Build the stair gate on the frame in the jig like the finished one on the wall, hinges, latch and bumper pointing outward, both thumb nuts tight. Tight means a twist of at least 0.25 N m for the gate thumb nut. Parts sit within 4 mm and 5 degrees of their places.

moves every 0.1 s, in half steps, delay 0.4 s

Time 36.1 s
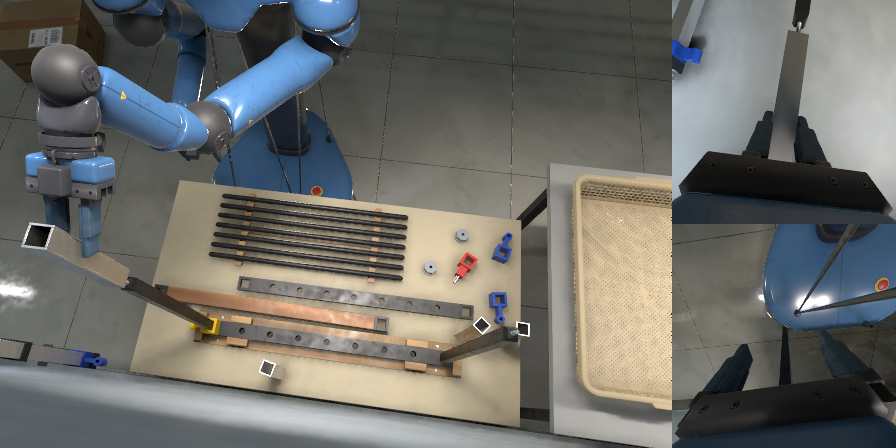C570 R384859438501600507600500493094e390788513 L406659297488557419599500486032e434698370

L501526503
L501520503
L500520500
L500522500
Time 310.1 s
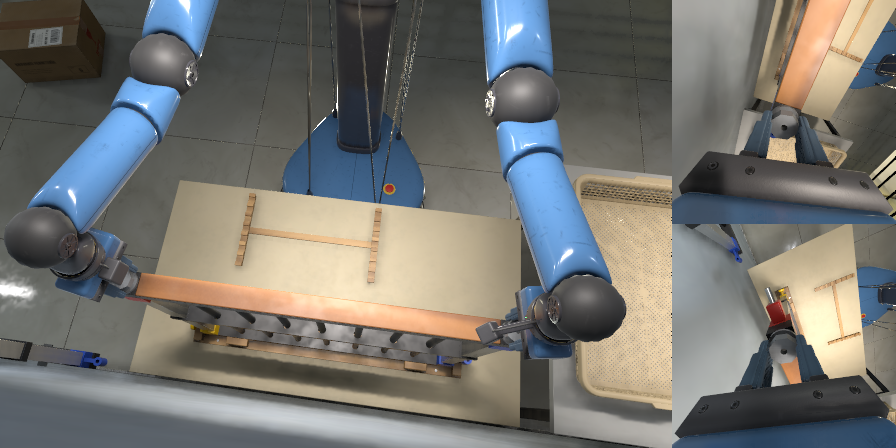C570 R406697296499600500558500581034e430655371 L567697273500600501529499596034e565653351

R502498501499602502500 L500498500501602503500
R502498501499602502500 L499498502501602503500
R503498502499602502500 L501498503499602502500
R503498502499602502500 L501498503501602503500
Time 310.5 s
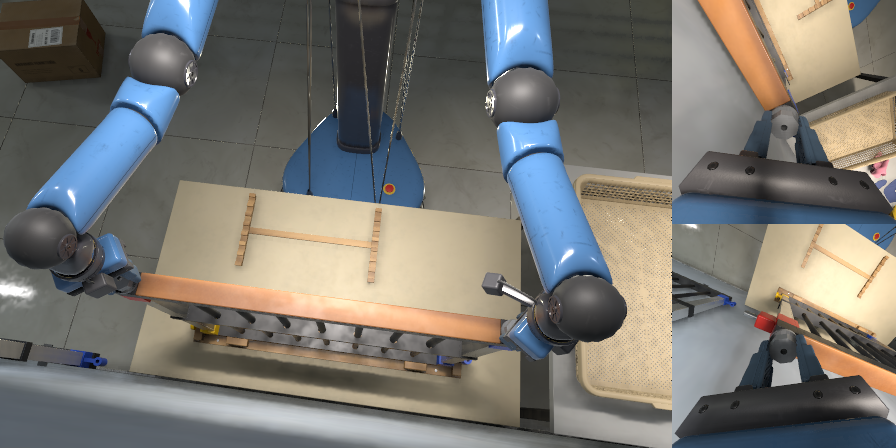C570 R406697296499600501597500526034e430654371 L567697273500600501583500556034e565653351

R503498502499602502500 L500498500501602503500
R503498502501602503500 L500498500501602503500
R504498501501600503500 L501498503501602503500
R504498501500600500500 L501498503501602503500
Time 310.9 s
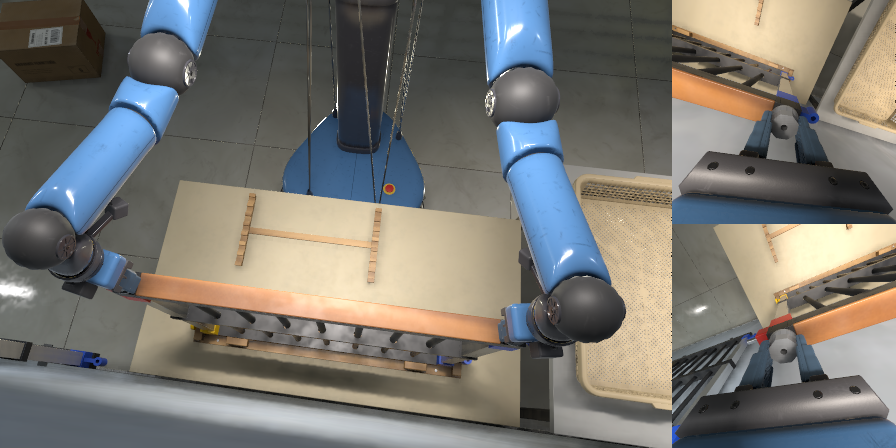C570 R406697296500600501587500450034e430654371 L567697273500600501598500481034e565653351

R504498501500602500500 L501498503501602503500
R504498501500602500500 L501498503502602504500
R504498501500602500500 L501498503502602504500
R504498501500602500500 L501498503501602503500
